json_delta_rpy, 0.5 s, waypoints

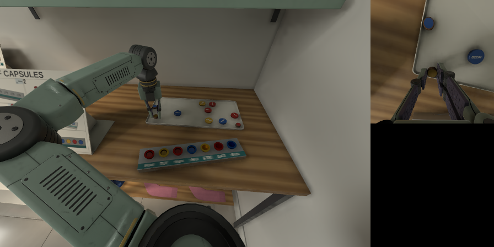R 692 197 850, 1 0 -100, 27 -96 0, 22. Base. Head 6 45. Camera 237 9 1248, 71 8 -70, 11 -99 0

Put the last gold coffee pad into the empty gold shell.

{"arm": {"position": {"x": -43.4, "y": -64.9, "z": 30.0}, "rotation": {"roll": 0.3, "pitch": 0.2, "yaw": -27.1}, "grip": 0.00}, "base": {"forward": -0.1, "left": 0.0, "turn_left": 0.0}}
